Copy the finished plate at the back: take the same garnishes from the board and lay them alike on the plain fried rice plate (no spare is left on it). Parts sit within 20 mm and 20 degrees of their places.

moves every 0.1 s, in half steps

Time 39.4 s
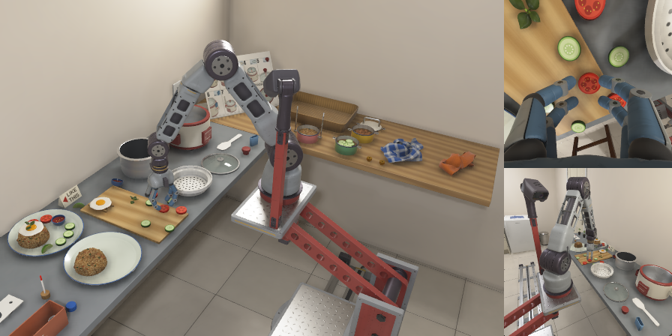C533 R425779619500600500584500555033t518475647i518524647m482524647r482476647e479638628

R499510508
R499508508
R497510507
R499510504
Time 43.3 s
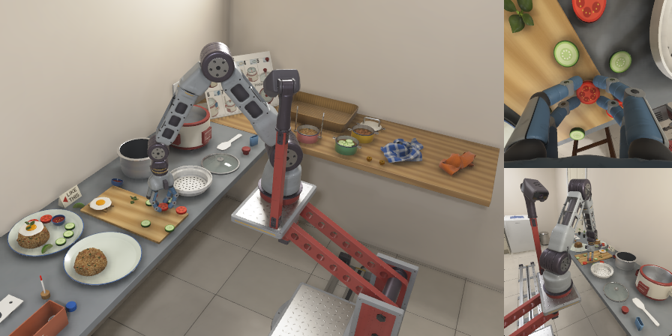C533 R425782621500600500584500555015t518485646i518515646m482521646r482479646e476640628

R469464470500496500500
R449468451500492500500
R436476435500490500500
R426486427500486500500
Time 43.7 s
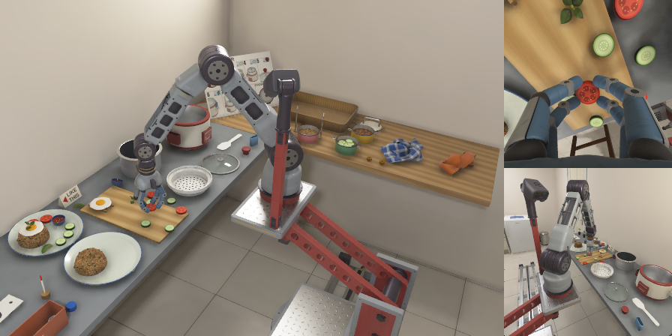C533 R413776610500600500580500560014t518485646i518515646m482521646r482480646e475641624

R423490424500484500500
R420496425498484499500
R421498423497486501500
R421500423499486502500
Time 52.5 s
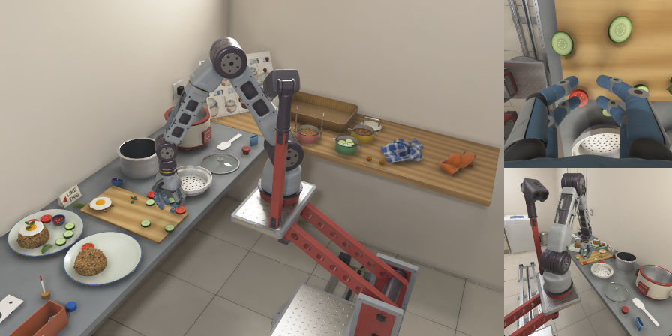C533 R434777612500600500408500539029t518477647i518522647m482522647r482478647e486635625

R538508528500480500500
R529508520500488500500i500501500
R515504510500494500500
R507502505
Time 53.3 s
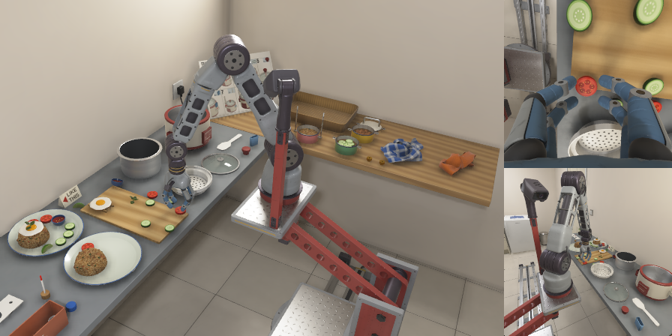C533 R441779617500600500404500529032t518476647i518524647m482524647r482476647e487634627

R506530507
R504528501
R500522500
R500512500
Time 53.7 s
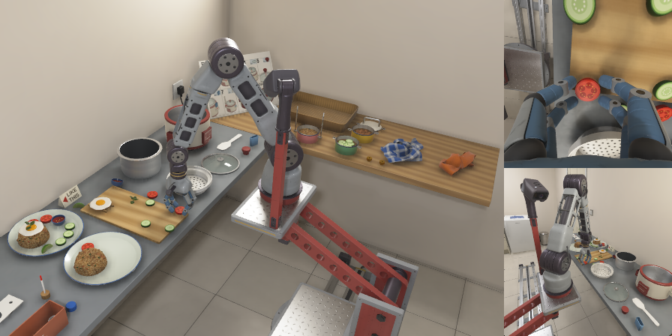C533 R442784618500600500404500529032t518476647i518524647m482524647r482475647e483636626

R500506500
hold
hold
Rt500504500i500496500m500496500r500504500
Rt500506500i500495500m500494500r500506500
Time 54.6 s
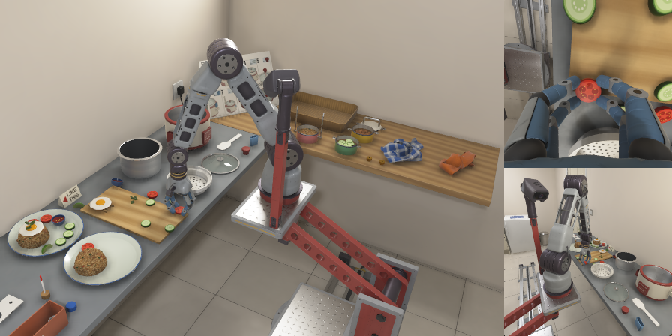C533 R442785618500600500404500529023t518481647i518520647m482520647r482480647e482636626

hold
R500502500r500505498
Ri500496499m500495499
hold
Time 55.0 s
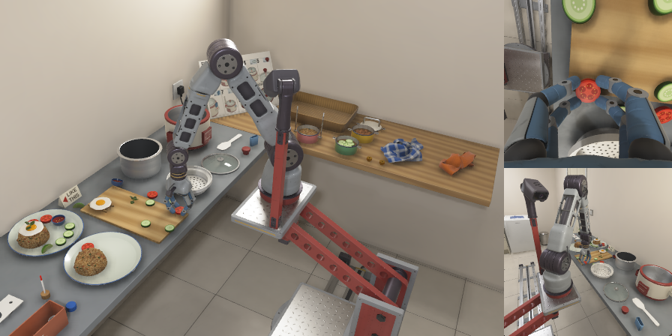C533 R442785618500600500404500529022t518482646i518519646m482519646r482481646e482637626

hold
R500488500
R499476497
R484468487500496500500
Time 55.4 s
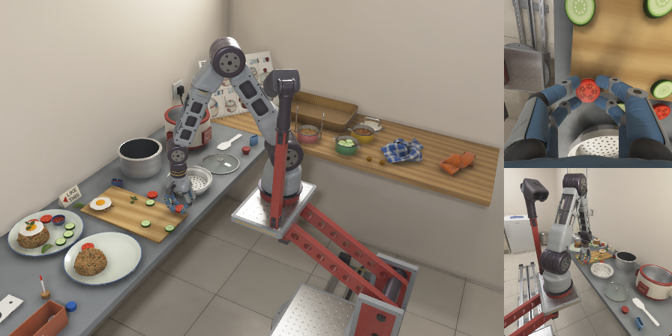C533 R442782617500600500404500529021t518482646i518519646m482518647r482481646e484635627

R465466475500492500500
R443468460500482500500
R429476447500472500500
R419486439500466500500
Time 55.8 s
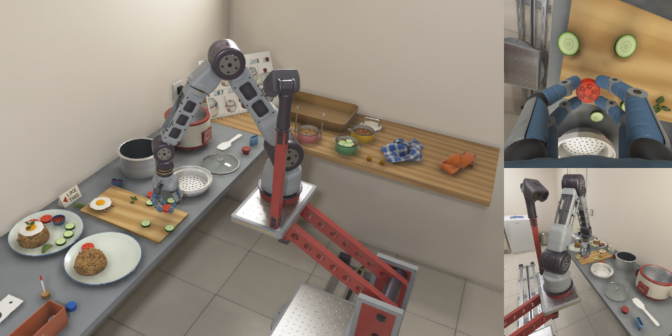C533 R429776608500600500401500514021t518482646i518519646m482518647r482481646e484636624

R415490438500464500500
R413494437500462500500
R413498437500462500500
R415500438497462501500
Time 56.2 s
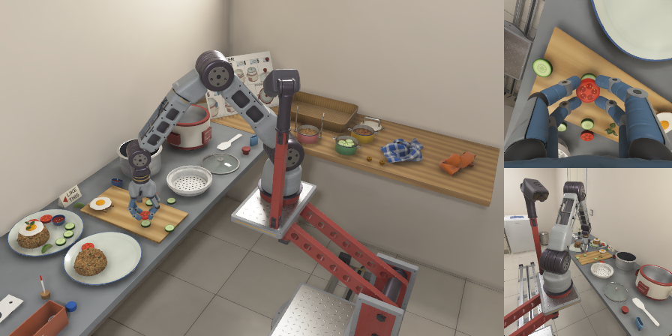C533 R411775595500600501401501486021t518482646i518519646m482518647r482481646e475643617

R414500440497462501500
R415502438499462502500
R415506438499462502500
R418510441499464502500
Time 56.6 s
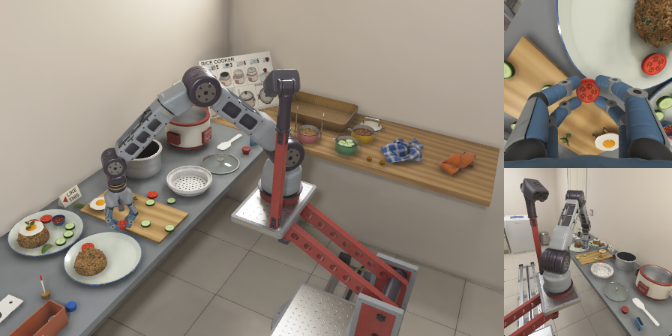C533 R393776582500600500409500460020t518482646i518519646m482518647r482481646e465654610

R425514446500468500500
R435520452500476500500
R447526461499484502500
R465532475499492502500
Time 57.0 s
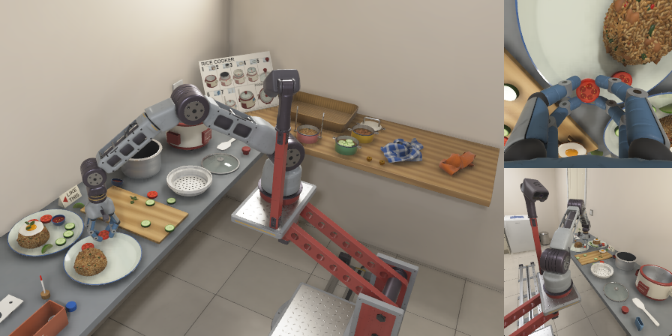C533 R380781573500600500416500446020t518482646i518519646m482518646r482481646e456667604

R482534486
R493530495
R498522499
hold
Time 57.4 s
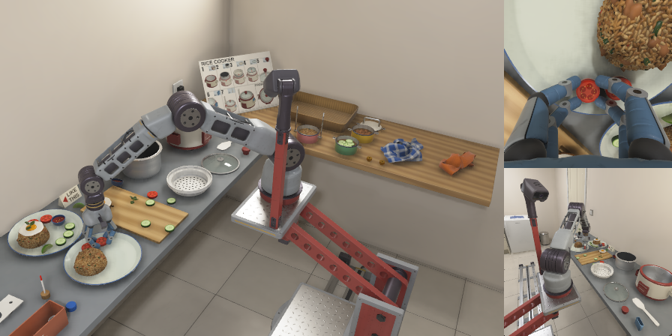C533 R379786572500600500416500445020t518482646i518519646m482518646r482481646e453673602

R500502500
R500500500
Ri500496499
Rt500501500i500497499m500497499r500503499
Ri500499500m500499500r500501500
R500502500t500499500i500501500m500501500r500499500
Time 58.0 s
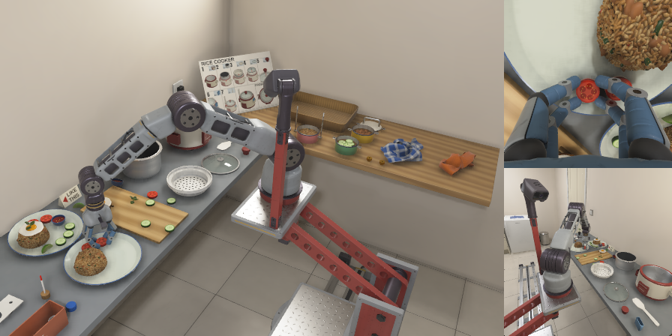C533 R379786572500600500416500445021t518482646i518518646m482518647r482481646e453673602

R500500500
R500498500t500499500i500501500m500501500r500499500
R500494500t500499500i500502500m500501500r500499500
R500492500t500498500i500503500m500502500r500498500
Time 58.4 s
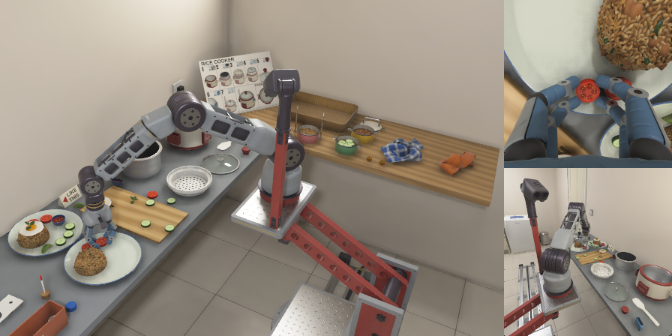C533 R379786572500600500416500445023t518481646i518520646m482519647r482480646e453673602

R500484500i500502500
R499474504
R489464517502494501500t500499500m500502500
R476462533503488503500
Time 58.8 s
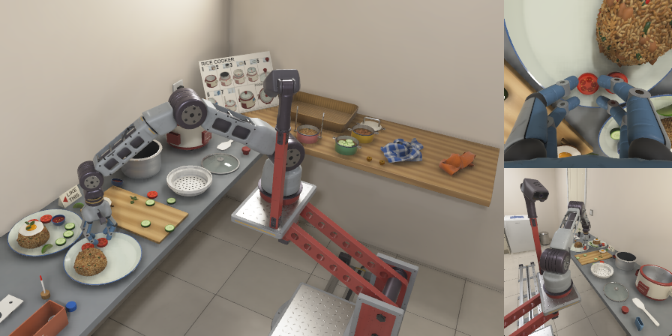C533 R378781573500600501417500444027t518479646i518522646m482521647r482478646e454670604

R466470547507480505500t500499500
R461482553510472508500
R460492555510466508500r500499500
R461494553509464510500
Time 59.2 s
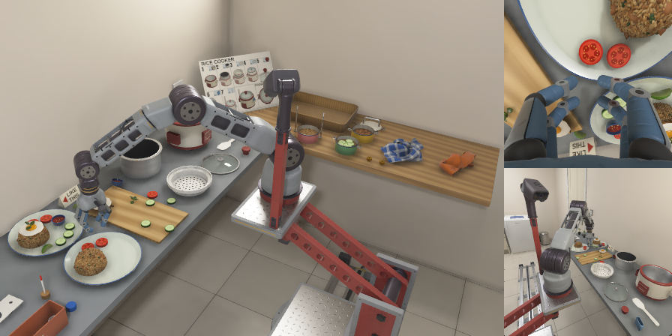C533 R370776584494600505429500429028t518478646i518522646m482523647r482478646e453669608

R461496553511466511500
R462496551510466513500
R461498553508466512500
R463498554506466511500
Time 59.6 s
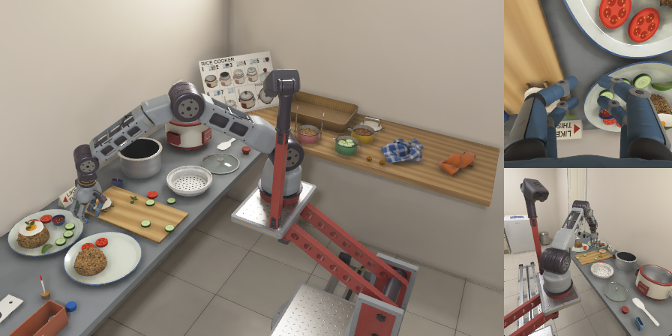C533 R361776595484598509449500414028t518478646i518522646m482523647r482477646e452669613

R463500554506468513500
R463500554506468513500
R463502554506466513500
R461502553505466515500
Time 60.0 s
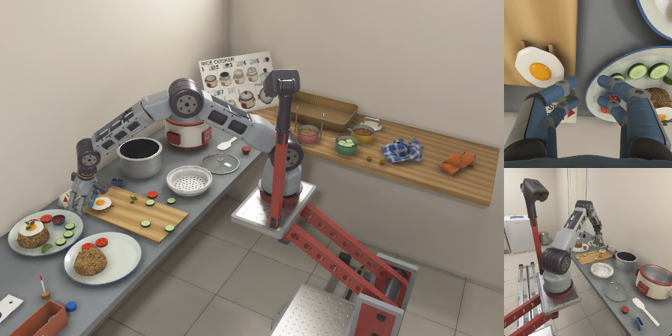C533 R353776606474596508472500404028t518478646i518522646m482523647r482477646e450668619

R462500556503466514500
R462500556501466513500
R460502557502470512500
R460502555502476512500
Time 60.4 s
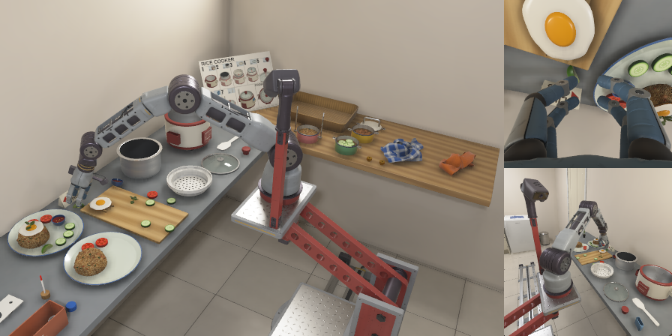C533 R345776618464593501496500400028t518478646i518522646m482523647r482477646e449669627

R469502544501486507500
R480500529
R490502513500498500500
hold
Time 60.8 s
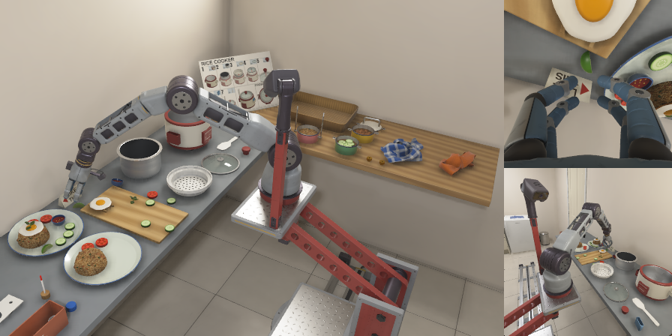C533 R340776624461592499502500400028t518478646i518522646m482523647r482477646e447672631

hold
hold
hold
R502516501t500501500i500499500m500498500r500501500
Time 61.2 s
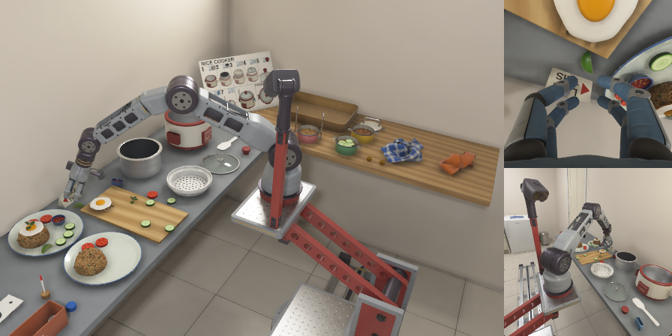C533 R340776625461592499502500400028t518478646i518522646m482523647r482477646e447672631

R503532503t500502499i500496499m500495498r500504499
R501542503t500503499i500495499m500494498r500505499
R500538500t500500501i500500501m500499500r500501500
R500532500t500502500i500497500m500497500r500503500
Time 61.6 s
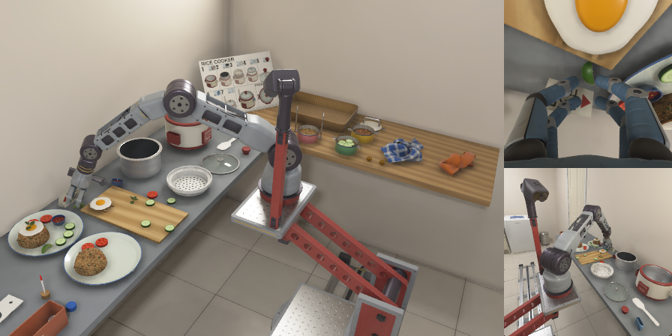C533 R340784625461592499502500400024t518480646i518519646m482518646r482481646e445675631

R500520500t500499501i500502501m500503501r500498501
R500508500
hold
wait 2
Rt500504500i500496500m500497500r500504500
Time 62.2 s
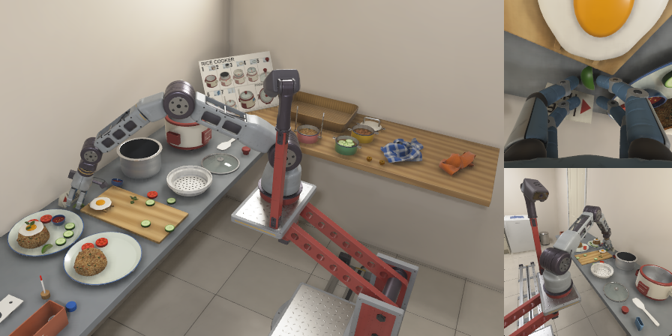C533 R340786625461592499502500400025t518479647i518520647m482521646r482479647e444676631

Rt500506500i500495500m500496500r500505500
Ri500494500m500496500r500505500
Rt500506500i500494500m500496500r500505500
Rt500506500i500494500m500496500r500505500
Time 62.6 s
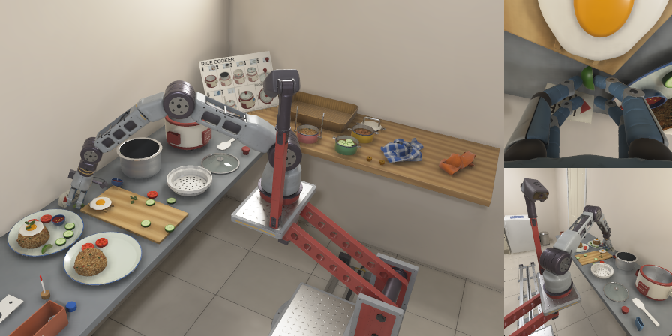C533 R340786625461592499502500400014t518485647i518515647m482516646r482485647e444676631

R500502500t500501500i500500499m500496501r500505500
Ri500500499m500496500r500505500
R500504500m500495500r500505500
Rt500500499m500494500r500506500
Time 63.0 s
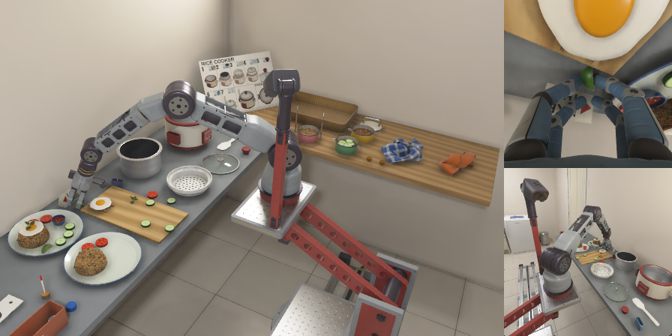C533 R340786625461592499502500400015t518485647i518516647m482512647r482490647e444676631

Rm500495500r500506500
R500504500m500495500
Rt500504499i500496498m500497498r500503498
Rt500506498i500492497m500493496r500506496
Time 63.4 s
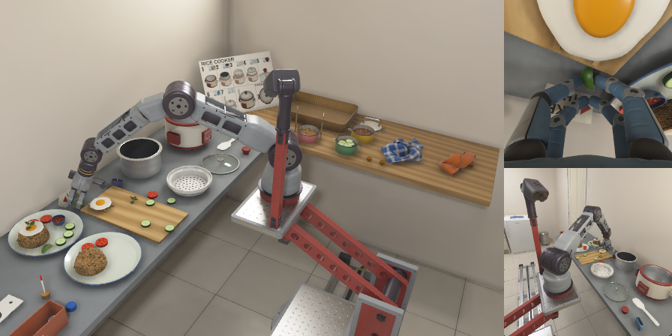C533 R340786625461592499502500400015t518485647i518516647m482508647r482494647e444677631

R500502500
Ri500493498
Rm500495498
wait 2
R500488500
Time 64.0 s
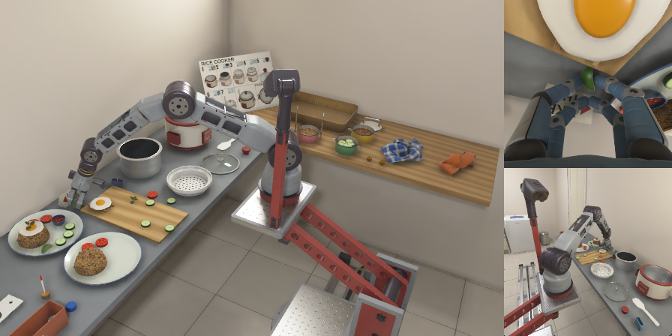C533 R340786625461592499502500400012t518486646i518515646m482507646r482495646e444677631

R500474500
R501454496t500504499i500495498m500496498r500505498
R504440489500498500500t500501500i500498500m500496499r500504499
R519434464502490501500
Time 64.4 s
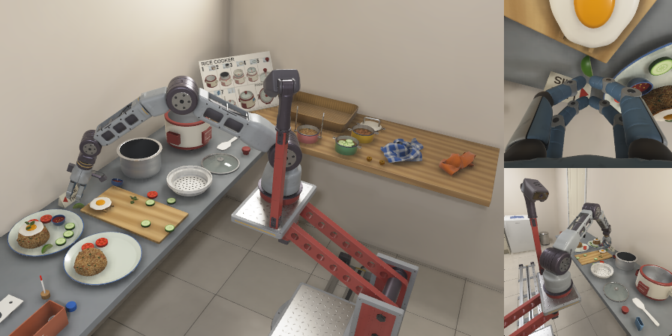C533 R341776623461592499504500400004t518490645i518510645m482507646r482494646e447672631

R533440440502484501500t500501500i500499500m500495498r500506498
R534462436502482501500t500500501i500501501m500498500r500502500
R519486464t500502501i500498501m500497500
Rt500503501
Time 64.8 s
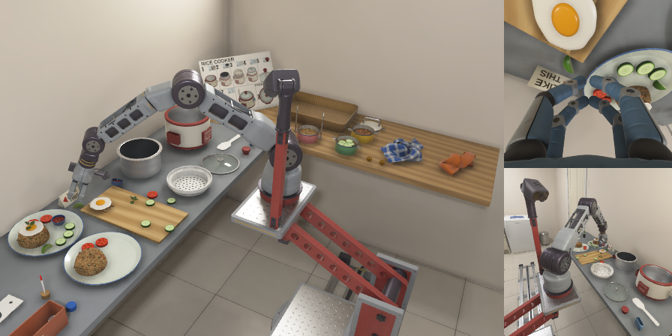C533 R346770613461592496513502401004t518491646i518510646m482508647r482494647e452664626

R500500500t500504501i500496501
R499502504t500497500i500502500m500504499r500495499
R490506515t500493500i500506500m500507499r500492499
R479512530500498500500t500490500i500510500m500510500r500489500
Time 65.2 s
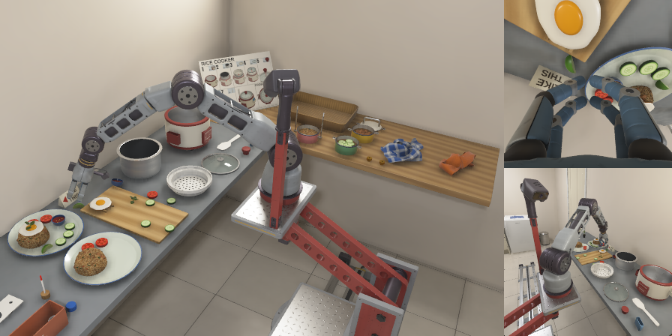C533 R345771615461592496513502401008t518488647i518512646m482511646r482489646e452665627

R471522544498496499500t500490500i500511500m500511500r500489500
R470528548496496499500t500493500r500492500
R476526538
R487518523
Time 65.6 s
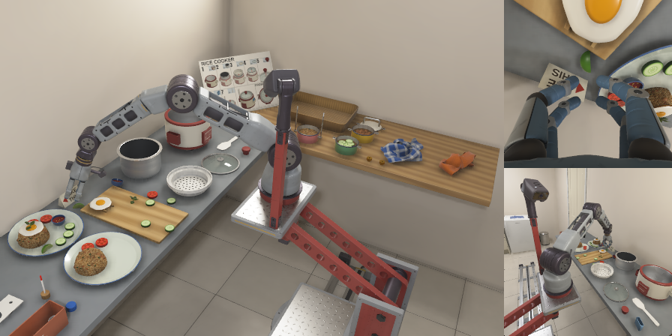C533 R340776624462592494515500401025t518480647i518521647m482520646r482480647e447671632

R494510509
hold
hold
hold
R500516500500494500500
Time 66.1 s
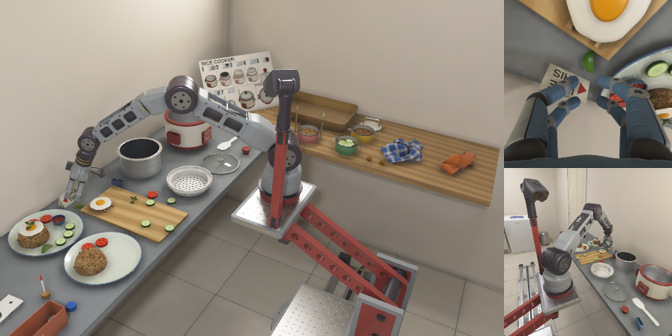C533 R339777624462592494515500401026t518479647i518521647m482521646r482479647e446672633

R501532498500492500500
R500542500500494500500
R500538500
R500532500
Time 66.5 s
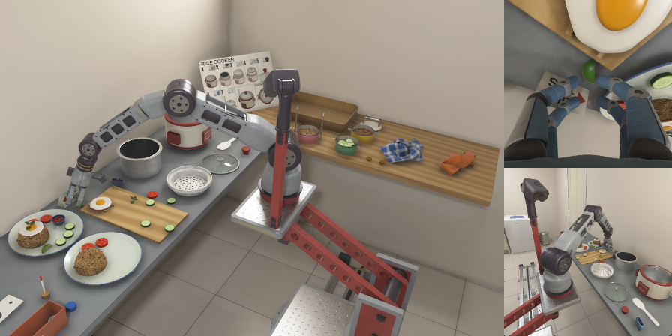C533 R339784624462592492520500402026t518479647i518521647m482521646r482479647e444676633

R501518498
R500508500
hold
R500500500
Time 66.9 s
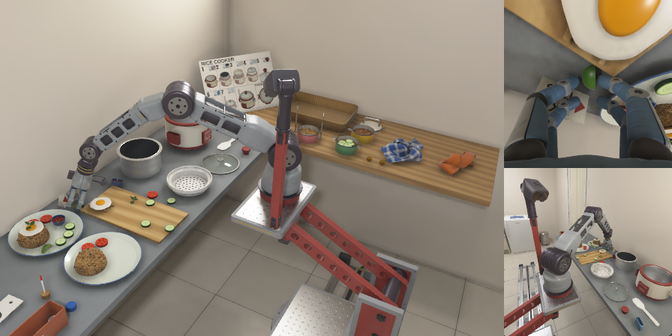C533 R339786624462592492520500402026t518479647i518521647m482521646r482479647e443677633

hold
Rt500502500i500498500m500499500r500502500
Rt500505500i500495500m500495500r500505500
Rt500505500
Rt500505500i500495500m500495500r500505500
Rt500505500i500495500m500495500r500505500
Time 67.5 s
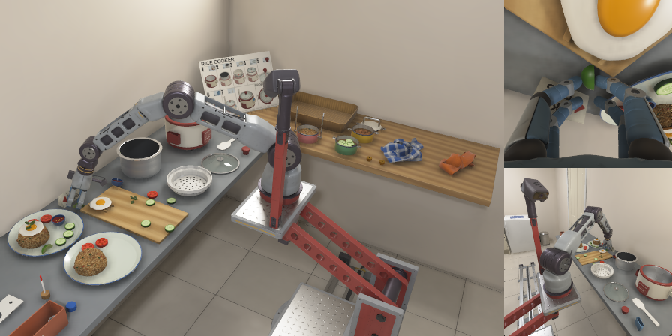C533 R339786624462592492520500402016t518484647i518517647m482516646r482484647e443677633

Rt500501500i500499500m500495500r500505500
R500502500m500495500r500505500
R500504500i500500499m500495500r500505500
Rm500495500r500505500
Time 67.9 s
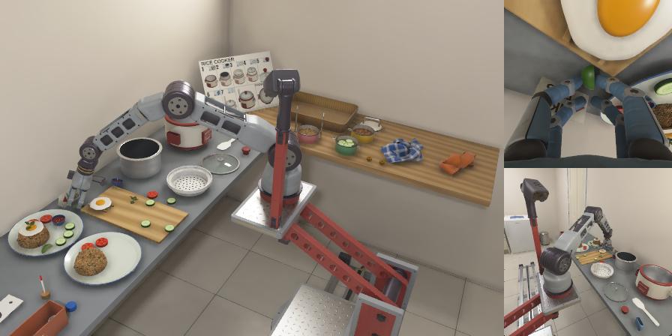C533 R339786624462592492520500402015t518485647i518516647m482510647r482490647e443677633

R500504500m500495500r500505500
Rm500495500r500505500
Rt500504499i500494499m500496498r500504498
Rt500505498i500492498m500495497r500506497
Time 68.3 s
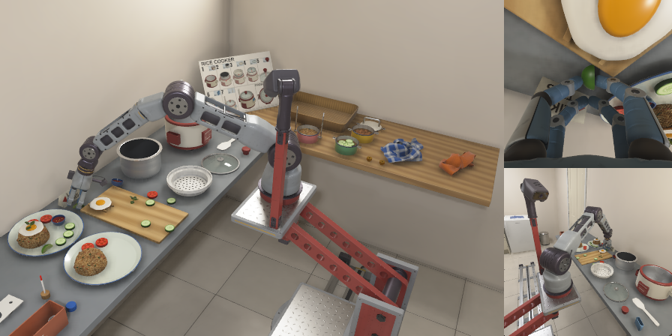C533 R339786624462592493520500402015t518485647i518517647m482507647r482493647e443677633

Rt500506498m500494497
Rr500506497
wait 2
R500490500
R500476500
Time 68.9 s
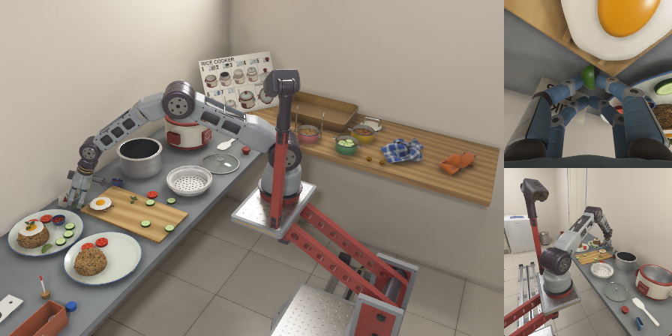C533 R339786624462592492520500402013t518486647i518515647m482506646r482494646e443677633

R501454496i500494498m500495498r500504498
R506442490500498500500t500504499i500495498m500496498
R521434465502492501500
R533440440502484501500
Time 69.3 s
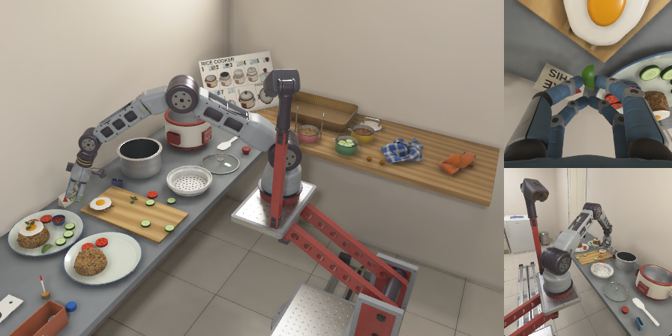C533 R341775621462592492522500402013t518486647i518516646m482506646r482494646e448670632

R544458417504478501500
R550480408506474500500
R553494401506470500500
R553498401504470501500
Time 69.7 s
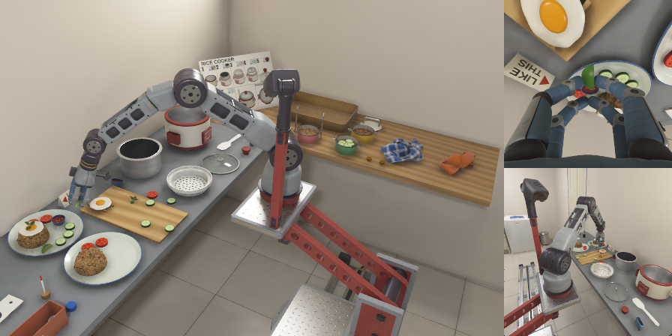C533 R351769602463592488539504408013t518486647i518516646m482506646r482494646e455662623

R555502401504470501500
R555500401506470502500
R552500403505470504500
R552500403503470503500
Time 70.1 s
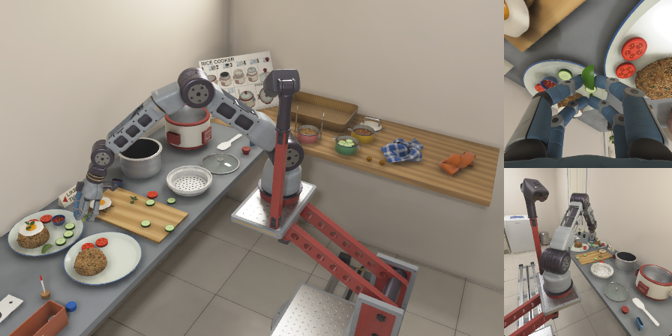C533 R363769581464592484558509419013t518486647i518516646m482506646r482494646e460657614

R552502403503470503500
R553500401503470503500
R553498401503470503500
R553500401503472503500
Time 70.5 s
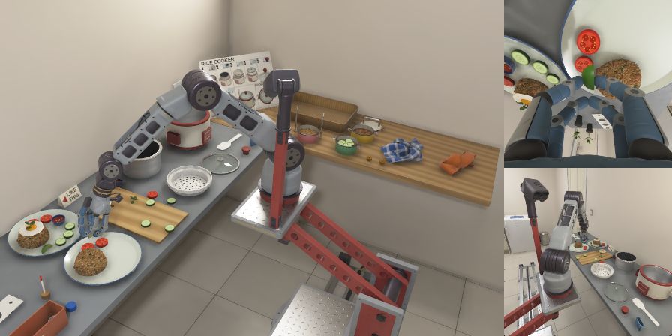C533 R374769560466591478574512434013t518486647i518516646m482506646r482494646e466655605

R553500401503472503500
R552502403503472503500
R550510408503474503500
R544522417501480503500
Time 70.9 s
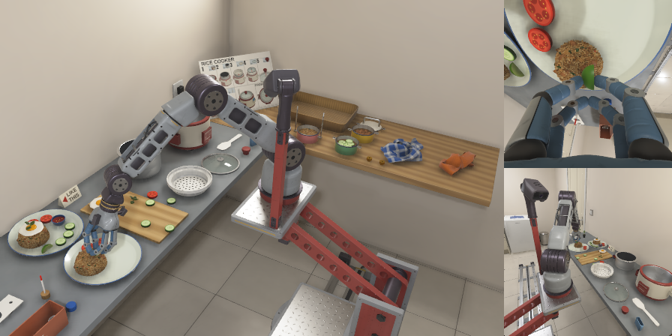C533 R385770540468591474585516450013t518486647i518516646m482506646r482494646e470656596

R534536436499488502500
R524546456499494502500
R512550477
R504546491500498500500
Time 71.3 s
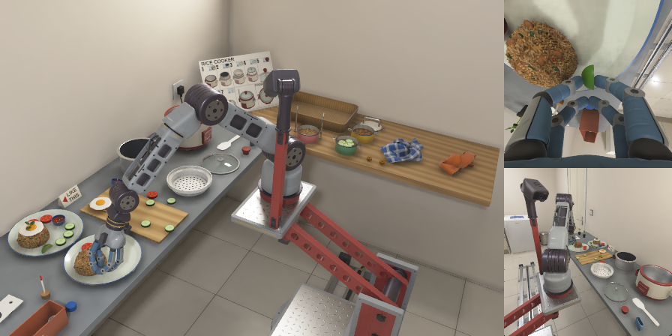C533 R390777530468591472588517455013t518486647i518516646m482506646r482494646e470660589

R499534502
R499522502
R500512500
hold
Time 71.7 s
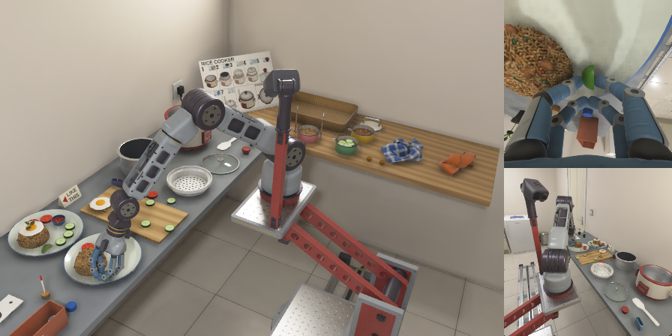C533 R391784530469591472588517456013t518486647i518516646m482506646r482494646e468663588

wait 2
Rt500502499i500497499m500498499r500502499
R499502502t500501500i500499500m500499500r500501500
R499500502t500499500i500501500m500501500r500499500
R500498500t500499500
